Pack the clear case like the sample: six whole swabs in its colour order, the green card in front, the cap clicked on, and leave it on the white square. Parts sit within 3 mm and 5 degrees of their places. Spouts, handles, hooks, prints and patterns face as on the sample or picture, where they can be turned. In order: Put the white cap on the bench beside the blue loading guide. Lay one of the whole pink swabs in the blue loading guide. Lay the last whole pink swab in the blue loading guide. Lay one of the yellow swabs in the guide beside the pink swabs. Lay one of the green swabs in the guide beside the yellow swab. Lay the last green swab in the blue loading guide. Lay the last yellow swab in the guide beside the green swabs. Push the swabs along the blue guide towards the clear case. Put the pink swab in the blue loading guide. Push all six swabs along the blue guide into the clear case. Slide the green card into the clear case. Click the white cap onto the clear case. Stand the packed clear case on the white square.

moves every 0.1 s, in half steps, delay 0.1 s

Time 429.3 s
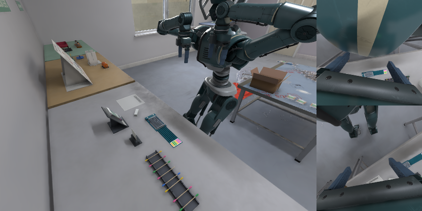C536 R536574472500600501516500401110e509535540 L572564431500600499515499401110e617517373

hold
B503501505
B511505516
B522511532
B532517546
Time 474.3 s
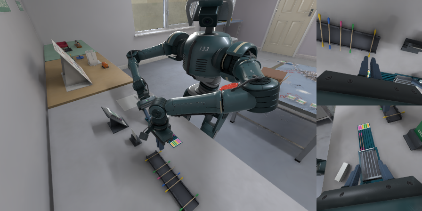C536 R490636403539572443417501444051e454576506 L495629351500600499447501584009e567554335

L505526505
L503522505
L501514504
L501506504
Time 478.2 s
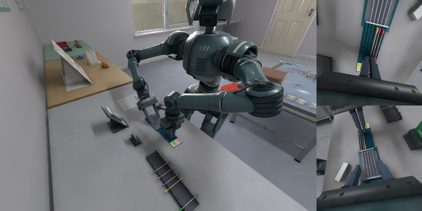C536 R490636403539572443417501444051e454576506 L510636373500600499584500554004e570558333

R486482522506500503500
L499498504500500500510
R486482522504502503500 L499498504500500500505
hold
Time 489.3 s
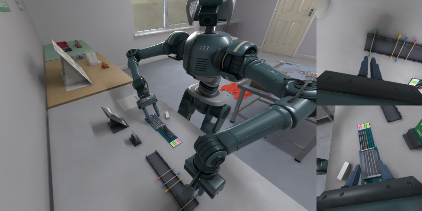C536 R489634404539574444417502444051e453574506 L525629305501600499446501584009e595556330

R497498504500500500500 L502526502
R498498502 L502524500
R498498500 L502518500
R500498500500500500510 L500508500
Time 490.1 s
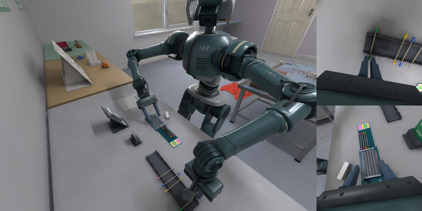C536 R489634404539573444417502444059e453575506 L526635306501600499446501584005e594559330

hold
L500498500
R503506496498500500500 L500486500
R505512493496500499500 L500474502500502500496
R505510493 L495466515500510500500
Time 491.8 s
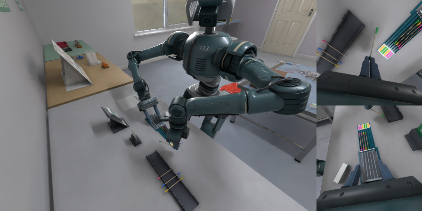C536 R491637402540572443417501444051e454577505 L512629353501600498554501584004e582555331

L477512577502552500500
L483522556500536500500
R498498502 L490532533500520500500e472508507
R497496504 L495528513500508500500e483506505
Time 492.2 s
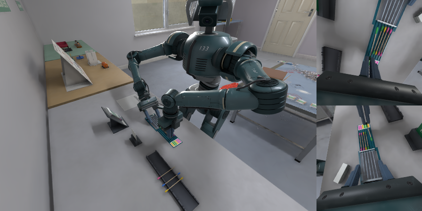C536 R491637402540572443417501444051e454577505 L508632369500600498582500557004e571556333

R495496505 L499518504
R492494509 L500510502
R491492513
R489492514 L498500502
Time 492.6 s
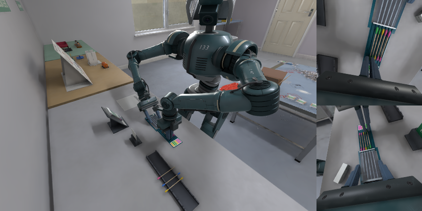C536 R491637402540572443417501444051e454577505 L507636371500600499584500554004e568558334

R489490516
L500498502
R486490518
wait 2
L499498504500500500510
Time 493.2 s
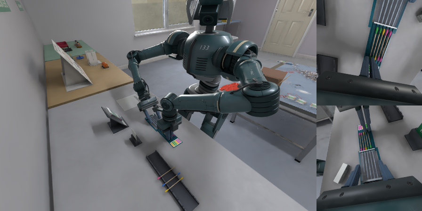C536 R491637402540572443417501444051e454577505 L507636370500600499584500554004e568558334

L499498504500500500505
hold
hold
L500492502
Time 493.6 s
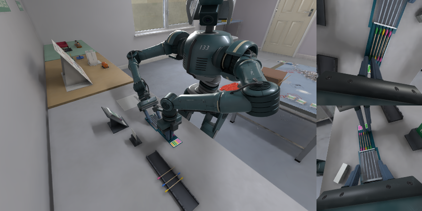C536 R491637402540572443417501444051e454577505 L507636370500600499584500554009e568558334

L500478502
L502468492500490500500
L503468476500474500500
L506476456500458500500
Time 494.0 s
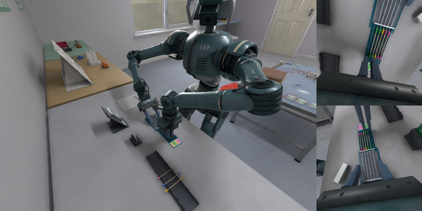C536 R491637402540572442417501444051e454577505 L507633369500600499582500557009e570556334

L509488441498444500500
L509496431498436500500
L510498429500434500500
L512496429500432500500e529496495
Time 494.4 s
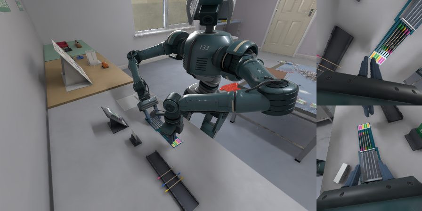C536 R491637402540571442417501444051e454577505 L509629357500600499554501584009e577555332

L512496429498432500500
L510494429498434500500
L512496429498434498500
L512496429500434500500
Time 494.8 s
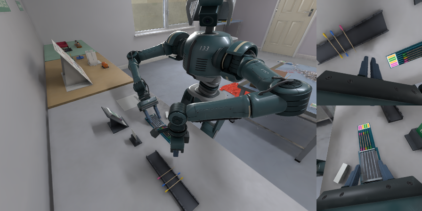C536 R491637402540571442417501444051e454577505 L511629340500600499504501600009e584555331

L509496431500434500500
L509496441498444500500
L506496456498458500500
L503496474498474500500
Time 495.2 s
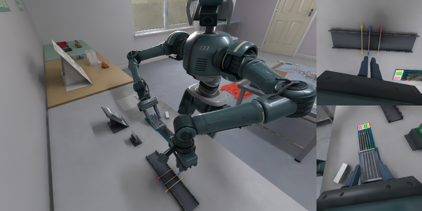C536 R491637402540571442417501444051e454577506 L514629325501600500457500590009e587556330

L502496488498486500500
L501496496498494500500
L500496498500496500500
hold
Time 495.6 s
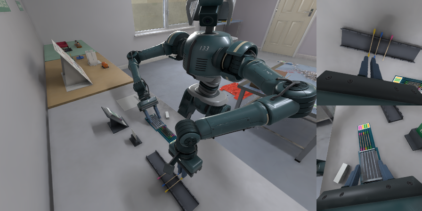C536 R491637402540571442417501444051e454577505 L514629320501600499445501584009e587556330

L499498504
hold
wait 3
L501510504498500500500
L501522504
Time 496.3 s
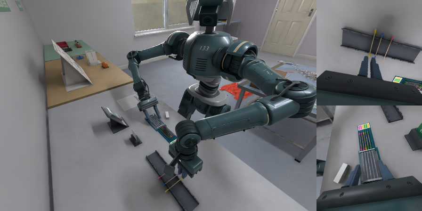C536 R491637402540571442417501444051e454577506 L514629320500600500444500583009e587556330

L503526505e494500501
L502524502e498504500
L500514502e500508500
L502508502e502504500
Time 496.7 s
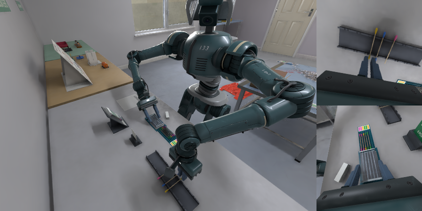C536 R490636403540570441417500444051e454577507 L515634320501600499444501583009e586557330

R491498515504500501500 L500502502
L500500502500500500497
hold
hold
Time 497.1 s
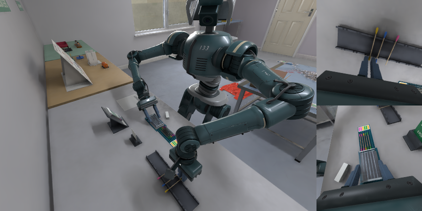C536 R490636403540570441417500444051e454577507 L515635320501600500444501583008e586558330

hold
L499496504
L499486504
L499472504498502500496
L497464514498512500500
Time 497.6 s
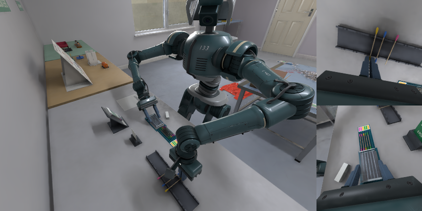C536 R490636403540570441417501444051e454577507 L515634321500600500444501583004e587558330

L493466527500524500500
L489480545500540500509
L487492559500554500500
L487498567500560500500
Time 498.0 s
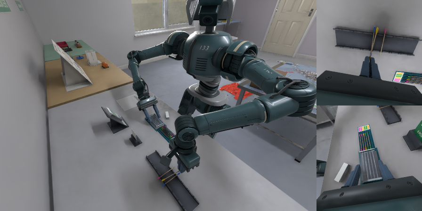C536 R490636403540570441417501444051e454577507 L514628326500600499460501592004e587556330

L486500571500562498500
L484502570500564498500e475492503
L484502570500564500500
L486500571502562500500
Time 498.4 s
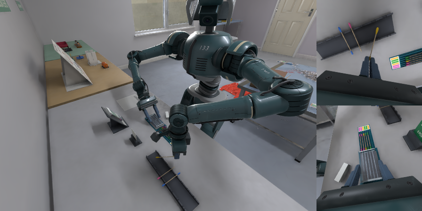C536 R490636403540570441417501444051e454578507 L511629340501600499507501600004e583555331

L486500571502562500500
L486500571500564500500
L487500569500562500500
L485504566500560500500
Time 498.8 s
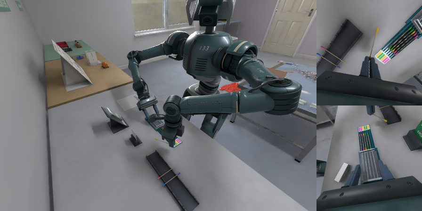C536 R490636403540570441417501444051e454578507 L508629355500600499553501585004e577555332

L486510561500554500500
L491522547500538500500e470504508
L494532529502522500500
L495526515500510500500
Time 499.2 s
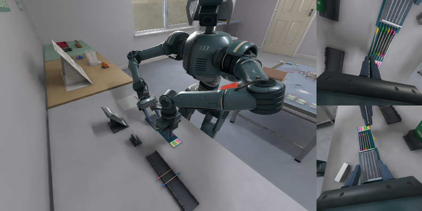C536 R490636403540570441417501444051e454578507 L506632368500600499581500558004e569556334

L497516506500504500500
L500508502
hold
L500502502
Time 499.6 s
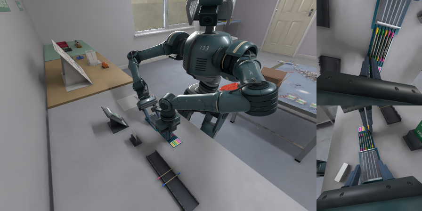C536 R490636403540570441417501444051e454578507 L505636370500600499585500553004e567558334

hold
hold
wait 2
R492500509 L500498502498500500510
R495500505504500499500 L500498502498500500497
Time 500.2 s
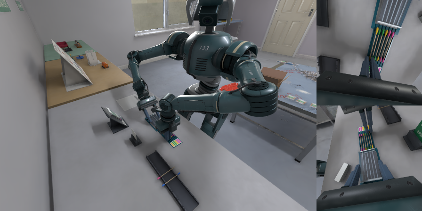C536 R490636403540570441417501444051e454578507 L505637370500600499584500554004e567558334

R496500501503500496500 L502492498
R496502497501500496500 L509490494
R497506495 L519494487500500500509
R500508498 L523502484
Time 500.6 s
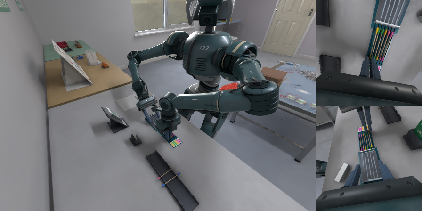C536 R490636402542569441417503444051e454578506 L506635369500600498584501554004e568557334

R502508500 L517506487
R502506500 L507510495
L502508500
R502504500500500500521 L500506500
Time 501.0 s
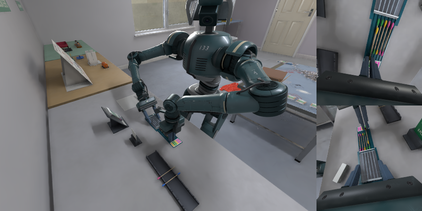C536 R490637402542569441417503444051e454579506 L510636367500600499584500554004e572558333

hold
hold
R500500500
hold
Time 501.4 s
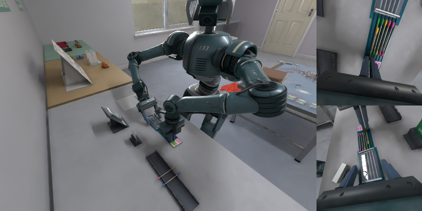C536 R490637402542569441417502444072e454579506 L510637367500600499584500554004e572558333

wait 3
R500498502
R497488507
R491474513
R483458523504500503500
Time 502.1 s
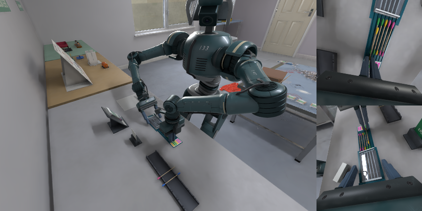C536 R489636403542569441417503444072e454578507 L510637367500600499584500554004e572558333

R473448536511498506500
R461448554524498515500
R448452567536498525500e492422519
R438454578547498533500e493412507
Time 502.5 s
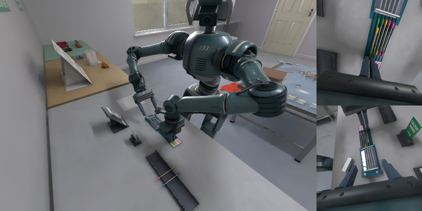C536 R483626411538577448417503444072e453570513 L510637367500600499584500554004e572558333

R435456583552500536500
R433456585554500537500
R432454587556498537500
R433454585554498535500
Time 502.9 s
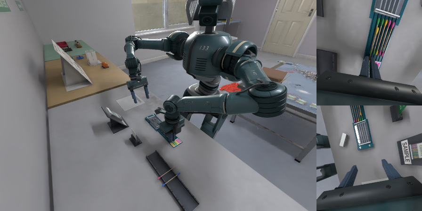C536 R469616428515597480417501444072e453552513 L510637367500600499584500554004e572558333

R438456578548498534500
R452466560538498526500e507458485
R468476539527500517500
R482486521516500511500
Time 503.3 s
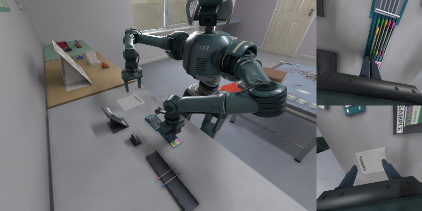C536 R456607445491599514418501443072e454542511 L510637367500600499584500554004e572558333

R490494510507500505500
R495498505504500503500
R497500504
hold
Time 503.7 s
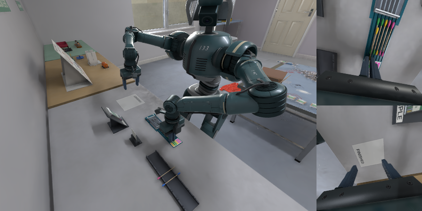C536 R453605448486597522418501443072e454540510 L510637367500600499584500554004e572558333

hold
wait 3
L501502496
hold
L500502498
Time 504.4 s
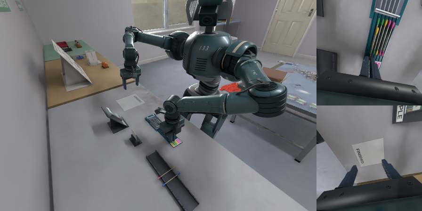C536 R453605448486596522418501443072e454540510 L510637366500600499584500554004e572558333

hold
hold
R509508487495500495496
R521518474486500489500
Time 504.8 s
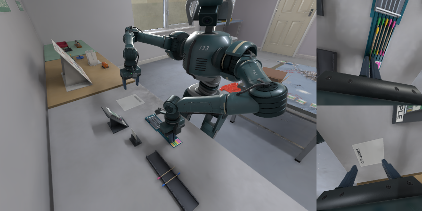C536 R453605448486596522418501443072e454540510 L510637366500600499584500554004e573558333

R538530452471500482500
R554542433460500474500
R562550420453500469500
R565552417452502466500
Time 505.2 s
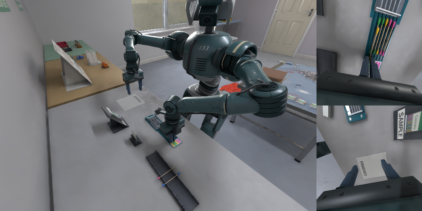C536 R461611438499600503418501443068e453546510 L510637366500600499584500554004e573558333

R565550417450502466500e496558509
R565546417449500468500
R565544419451500468500 L498492502
R559540426455502469500 L495484505
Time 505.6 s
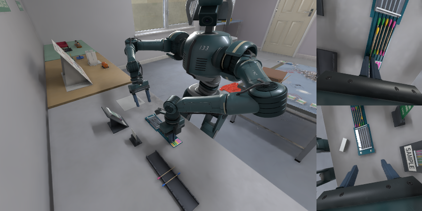C536 R476622420524591467417501444068e452559511 L510637366500600499584500554004e573558333

R543530445466502477500 L484486511
R527518464476500485500 L477496516
R516510479485500491500 L479504512
R508506489493500497500 L489508506
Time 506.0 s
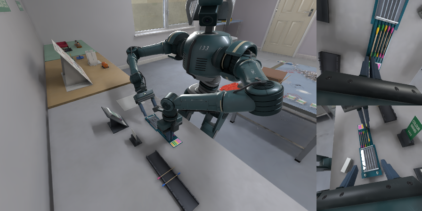C536 R486629408538574445417501444068e453572510 L507635368501600498584500554004e569558334

R505502495496500499500 L498508502
L500506500
L500504500
hold
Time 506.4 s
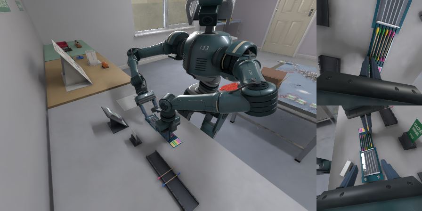C536 R487629406539572442417501444068e454574510 L505636369500600499584500554004e568558334

hold
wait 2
L500500500500500500510
L500500500500500500505
hold
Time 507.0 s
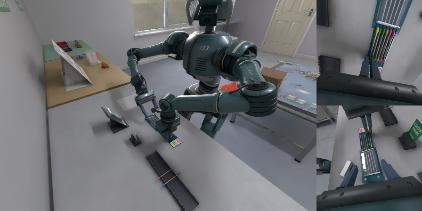C536 R487629406539572442417501444068e454574510 L505637369500600499584500554009e567559334

hold
hold
hold
R503506496500500500497 L502496498500500500497
R508514491500500498496 L507490497
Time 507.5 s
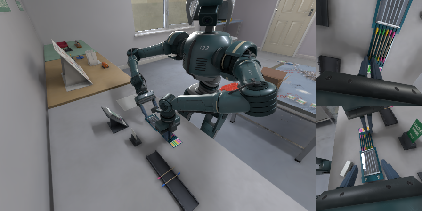C536 R487629406539572442417501444068e454574510 L505637369500600499584500554009e567559334

R511524486 L514490492
R511530484 L521498486
R509528485 L521506486
R506520491 L512510492
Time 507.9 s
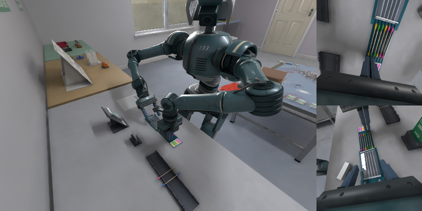C536 R489634403540571442417501444064e454577507 L508635367500600498584501554002e571558333

R503510496 L505510497
R502504498 L502506498
R500502500 L500504500
R500502500
